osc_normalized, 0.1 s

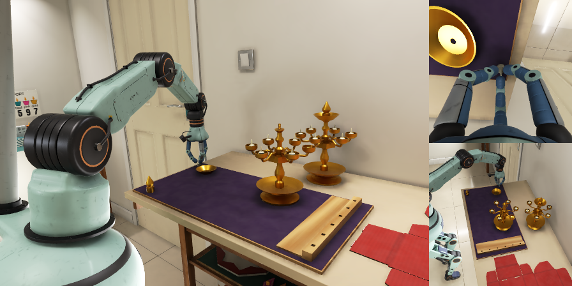R 602 224 37, 0 0 -100, 49 87 0, 12, tips 0 -13 146, 13 7 147, -13 7 147. Base. Camera -299 -571 418, 76 60 -25, 60 -79 -6

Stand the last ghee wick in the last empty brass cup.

[0.000, 0.000, 0.000, 0.000, 0.000, 0.000, 0.97, 0.000, 0.011, 0.000, -0.013, 0.000, 0.000, 0.013, -0.004, 0.001, 0.000, 0.000, 0.000]
